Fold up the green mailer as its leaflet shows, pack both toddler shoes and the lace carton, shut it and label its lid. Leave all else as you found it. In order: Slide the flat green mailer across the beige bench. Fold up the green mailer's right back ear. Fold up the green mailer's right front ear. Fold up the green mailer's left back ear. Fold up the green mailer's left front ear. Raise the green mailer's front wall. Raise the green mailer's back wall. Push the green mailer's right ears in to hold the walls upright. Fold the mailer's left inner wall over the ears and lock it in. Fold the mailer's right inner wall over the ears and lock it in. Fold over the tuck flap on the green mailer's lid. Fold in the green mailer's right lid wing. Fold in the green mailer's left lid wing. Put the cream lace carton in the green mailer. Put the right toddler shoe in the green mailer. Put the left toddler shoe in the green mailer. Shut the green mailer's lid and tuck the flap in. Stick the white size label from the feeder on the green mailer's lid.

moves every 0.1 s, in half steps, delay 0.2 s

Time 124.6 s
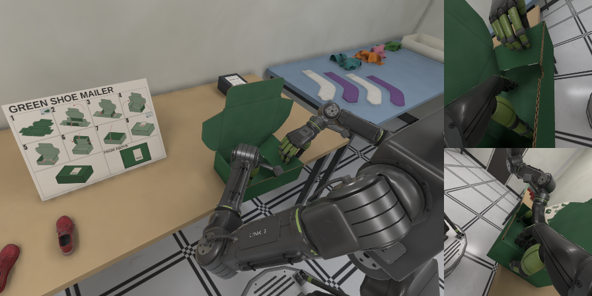C541 R582668431484598490418481446038t514522624i521574625m505574625r487572622l472574609e677638425 L544679417500600503458503409096t515512623i521394624m504394626r488393622l472397603e512642323

R501534506508500485500i500496500m499498500
R505532507506500489500t500503500i500498500m499501501r500497500l500498500
R509526509t501508498i500496499m500499500
R514520510498500502500l500498500
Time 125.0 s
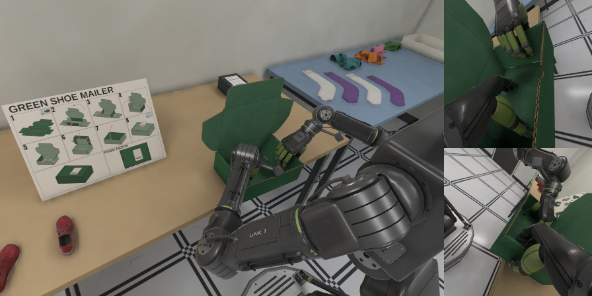C541 R582674432495600496417494445037t515522625i521574626m504574625r487572622l472574609e673638427 L544680417500600503458502409096t515512623i521394624m504393625r488393622l472397603e513642323

R511510508t500498500i500497500m500497500r500501500l500501500
R507504505l500502500 Lm500507502
Ri500496500m500496500
Ri500495500r501500500
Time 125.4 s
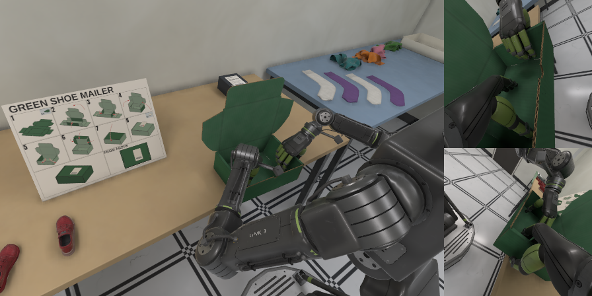C541 R583677433494600496417492445033t515526623i521575626m504574625r487572622l472572609e674639426 L544680417500600502458502409096t515512623i521394624m504393625r488393622l472397603e513642323

Rt500504500i500497499m500498499l500495500
Ri500498499m500499499
Rl500495500
Rt500503500i500499500m500499500r500499500l500495500 Lt499500500
Rt500503500i499500500m500500501l500499500
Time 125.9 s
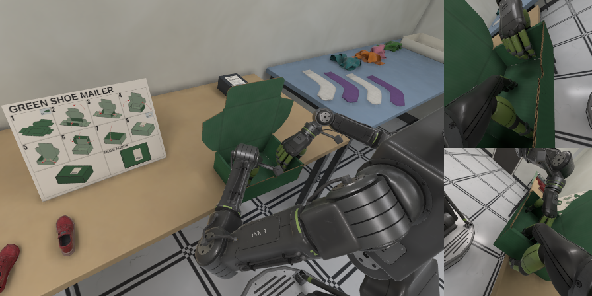C541 R583677433494600496417492445034t515526624i521575625m504575625r488573622l472570609e674639426 L544680417500600502458502409096t515512623i521394624m504393625r488393622l472397603e513642323

Rm500500501r500499500
Rt500503500m500499500 Lm500508502
Rt500503500i501500500m500499499
Ri501500500
Ri500498500m500498500l500503500
Rt501513496i499491499m500494499r500497499
Rt503528487i499482496m500489497r500495499
Rt505536480i499476494m500486496r500494499l501500500
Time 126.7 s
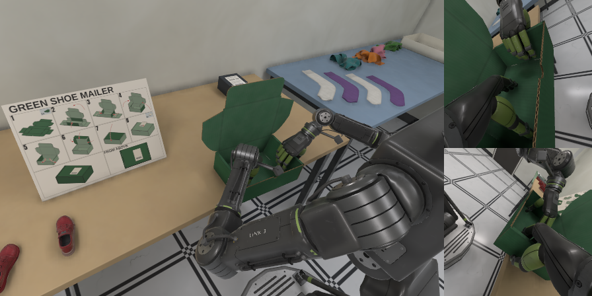C541 R583677433494600496417493445030t515532624i521577625m504576625r488574622l472570609e674639426 L544680417500600502458502409096t515512623i521394624m504393625r488393622l472397603e513642323

Rr500494499l500499500
Ri500477494m501486496r500494499l500497500
Rt505533482i500477494r500494499 Lt500499500
Rt505533482i500478494m501488497r500495499l500497500
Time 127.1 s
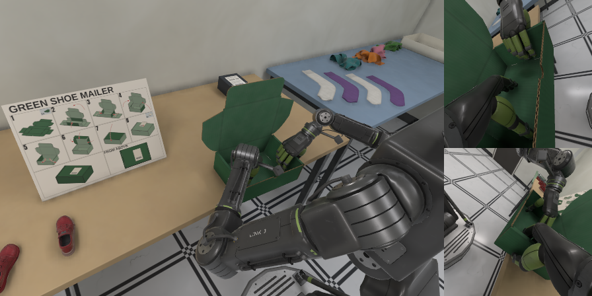C541 R584678433494600496417493445021t516538622i520574625m504573625r488572621l473572609e675639426 L544680417500600502458502409096t515513623i521394624m504394625r488393622l472397603e513642323

Rt505533482r500495499l500497499 Lm500507503
Lt501500500
Rt505533481i499482494m500491497r500496500l500497500
Rm500492498
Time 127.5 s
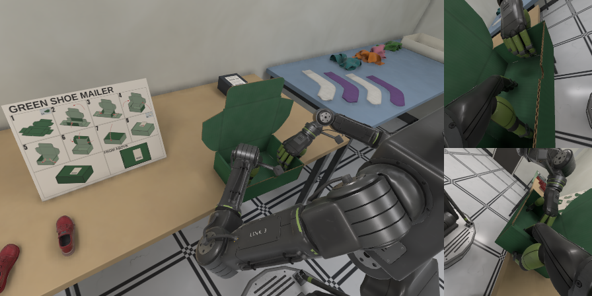C541 R584678434494600496417493445010t516542621i521566624m505566624r488566620l472568609e675639426 L544680417500600502458502409096t515512623i521394624m504394625r488393622l472397603e513642323

Rt504530482i499484494r500498500 Lm500505502
Rm500493498r500497500l500498500 Lm501504501
Ri499483495l500498500
Rr501497499l500497500 Lm501503501
Ri500483494m500493498r501496499l500499500
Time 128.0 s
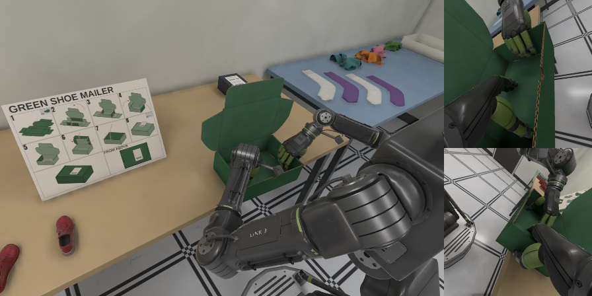C541 R585678434495600496417493445004t516545621i521563624m505563624r487563621l473564609e675638426 L544679417500600503459502409096t516512623i521394624m503395626r488393622l472397603e513642323

Lm501503502
Rl500502500 Lm501503502
hold
Lm501502501
Rr500496499l500498500
R493496495502500498500
R493498495507500491500
R491500493512500484500r500495498l500501500 Lt499500500m501502502
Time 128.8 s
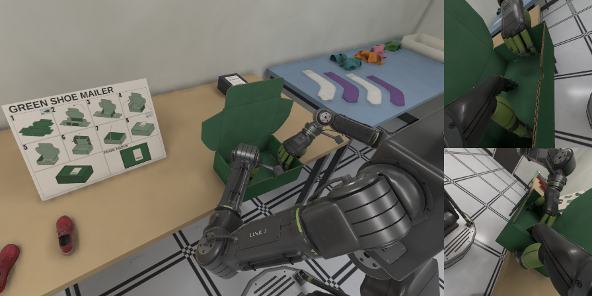C541 R585678434495600496417494445003t516545621i522563624m504563624r488562621l473564609e675638426 L544680417500600503459502409096t516512623i521394624m504395625r488393622l472397603e512642323

R491502493513500482500
R491502495512500484500 Lm501501502
hold
R495504497501500496500
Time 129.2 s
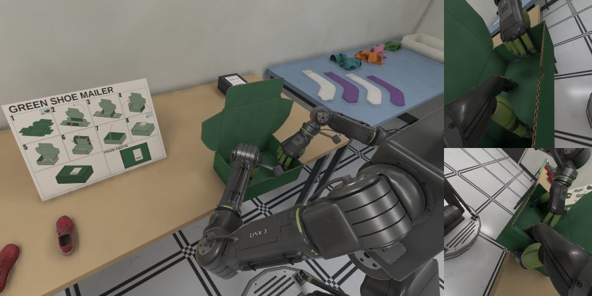C541 R584678434506600505417507445004t516544622i522562624m504562624r488561620l473564609e672638428 L544680417500600503459502409096t515512623i521394624m504394625r488393622l472397603e512642323

Lm502502501
Rt505532481i499485495m500495499l500499500
R495502497498500502500t503522489i499490497m500497499r500498499
R498500498492500513500t500505498i500498499m500499500r500499500l500500499
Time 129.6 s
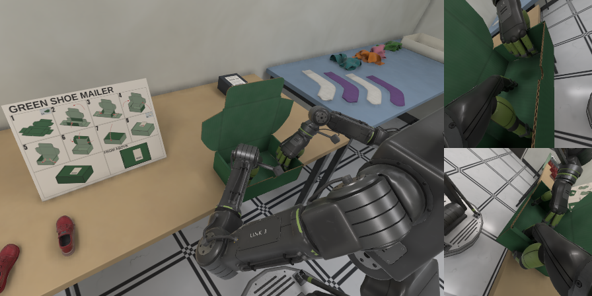C541 R584678434509599506417510445004t516544622i522562624m504562624r488561620l473564609e670637429 L544680417500600503459502409096t515512623i521394624m504394625r488393622l472397603e512642323

R500496498485500523500t500499500i500502500m500502500r500502500l500502500 Lm501501502
R500492500480500527500t500497500i500504500m500504500r500504500l500505500
R502490502481500531500t500492500i500507501m500507500r500507500l500507501
R504488501481500531500t500487501i500507501m500505501r500505501
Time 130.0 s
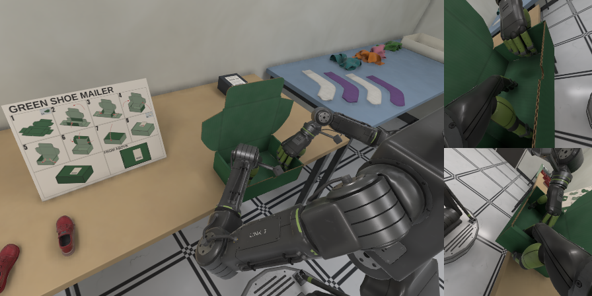C541 R584678433498600498417497445008t516540623i522564624m504563624r487562620l473565609e673638427 L544680417500600503459502409096t515512623i521394624m504394625r488393622l472397603e512642323

R504490501480500529500t499485501i500503501m500502501r500503501 Lm501501501
R505492503481500531500t499491501i500499501r500502501
R505492503481500531500
R505492503478500530500
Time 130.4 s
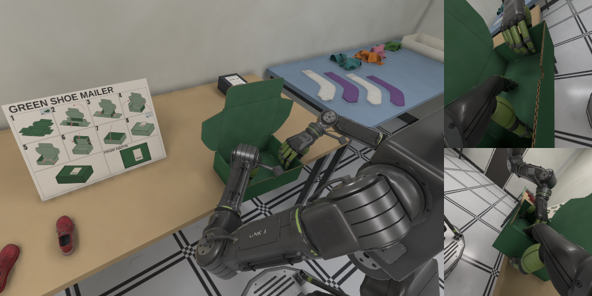C541 R584675433475595483421470447028t515527624i522570625m504568625r487568621l473571610e679640423 L544680417500600503459502409096t515512623i521394624m504394626r488393622l472397603e512642323

R503494504478500530500 Lm500501501
R505494503481502531500i499500500
R507496503482502529500l499499499 Lt501500500
R507502505483500523500
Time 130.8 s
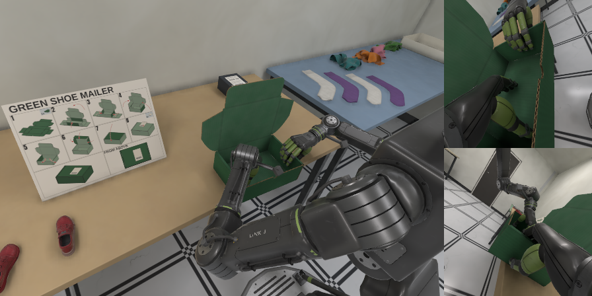C541 R584673433454583469431444454028t515525624i522568626m504568625r487569621l473572610e679643417 L544680417500600503459502409096t515512623i521394624m504393625r488393622l472397603e512642323

R505512505487500518500 Lm500504502
R505522503490500514500t500499501
R505528503493502507500t500503500i500495499r500495500l500498500 Lm500506502
R505526503496502503500t501509499i500490499m500499500l501497501 Lt500501499
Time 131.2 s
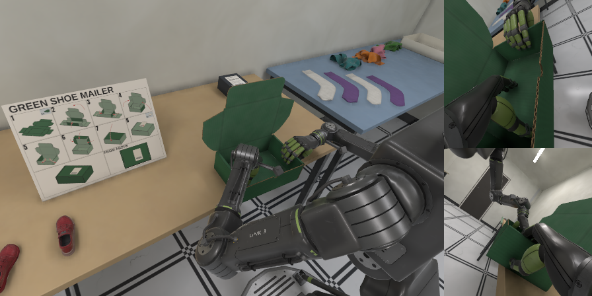C541 R584673433441570461442429460031t515524624i521571626m504568625r487569621l472575609e677647413 L544680417500600502458502409096t516511623i521394624m505391625r488393622l472397603e513642323

Rt501516496i500487497m500497499r500495500l501497501 Lm500508502
Rt501522494i500483497m500495499r500497499 Lm500509502
Rl500497500
Rr500497499 Lt500500501m500510502
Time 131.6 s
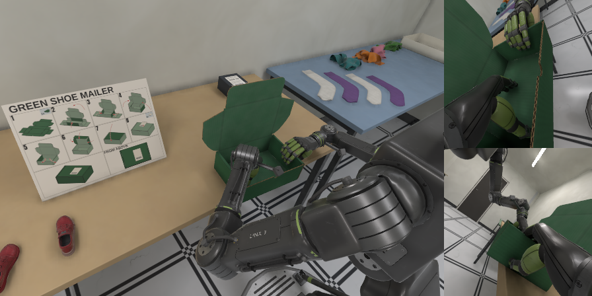C541 R584674433439569461444427461030t516524624i521573625m504566624r487565622l472580609e675648413 L544680416500600502458502409096t515512622i521394624m504390625r488393622l472397603e513642323

Rr500498500
Rt501516496i499487498m500501500r500499500 Lm500511502
R504504499496500499500t500507499i500495500l500499500
R504482499497500496500t500499500i500501500r500500499l500501500 Lm500512502
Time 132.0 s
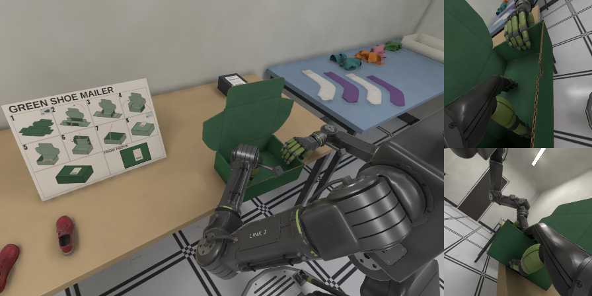C541 R584674433439569461443428461028t516525624i521573625m504563624r487564621l472580608e675648413 L544680416500600502458502409096t515512623i521394624m504391625r488393622l472397603e513642323

R502464500504500489500r500501500e523482517
R498450498511500480500l500501500 Lt499499500
R495444497516500473500t500498500i500499500m500505500r500507501l500496500 Lm499511503
R495440495518500473500i500498500m500506501l500494501
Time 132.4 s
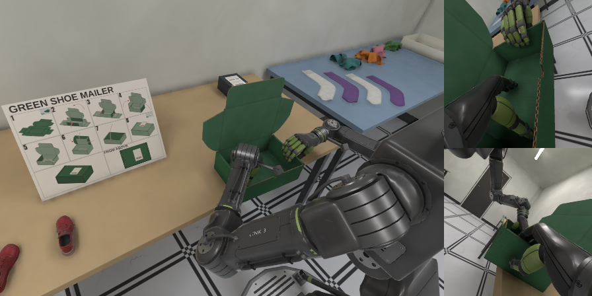C541 R584670434445575464437434458029t516525624i521573625m504564624r487565621l472581608e678646414 L544680417500600502458502409096t516513623i521394624m504393624r488393622l472397603e513643323

R495444495516500475500t500498500m500506501
R495452497515502477500r500502500l500497501
R504460501510510484500r500501500l500498500 Lt500499500
R515466506503522493500
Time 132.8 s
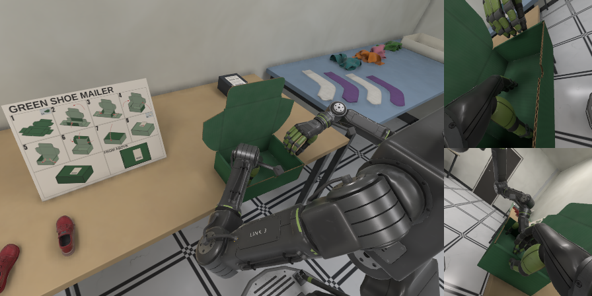C541 R584658433461588474426453451033t515523624i521571625m504570625r487571622l472575609e682638423 L544680417500600502458502409096t515512623i521394624m504393625r488393622l472397603e513643323

R523468507502532498500
R527466506502536498500
R528466508501536496500m500501501 Lt500499500
R524466509501534496500 Lt500498500m500511503
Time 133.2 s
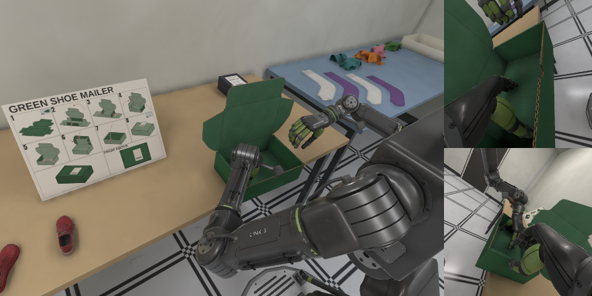C541 R588651435463592484416460464033t515523624i521571625m504571625r487572622l472574609e689633424 L544680417500600502458502409096t515512623i521394624m504393625r488393622l472397603e513643323

R521468507501532496500
R517472505500528498500 Lt500500501m500512503
R510482502500516498500 Lt500502500
Lt500502500
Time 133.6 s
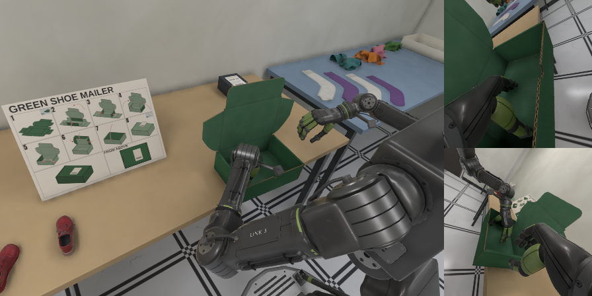C541 R594644438463593495408462487034t515523624i521571625m504572626r487572622l472574609e701625421 L544680417500600503458502409096t515510623i521394624m504393626r488393622l472397603e513643323

R498498500500502500500
Lm500512502
hold
hold
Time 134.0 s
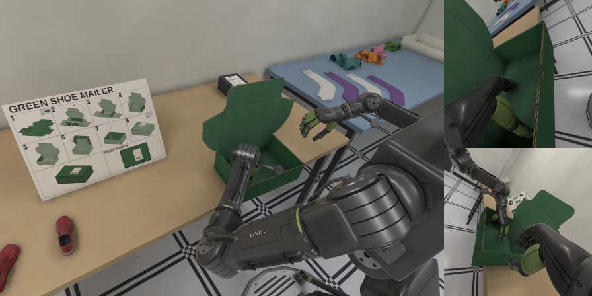C541 R595643438463593496408462492034t515523624i521571625m504572626r487572622l472574609e703623421 L544679417500600503458503409096t515512623i521394624m504394626r488393622l472397603e513643323

Rt509504501i500508501m500502500
Rt534520496i501528498m499516503r500510502l499502500 Lm500511501
Rt550541482i503551488m499550498r498531501l496513499
Rt543557465i505557477m500567485r496558488l491531491
Rt510563455i504540479m501560476r496558478l490538484
Rt490546465m501530483r497541476l492534479
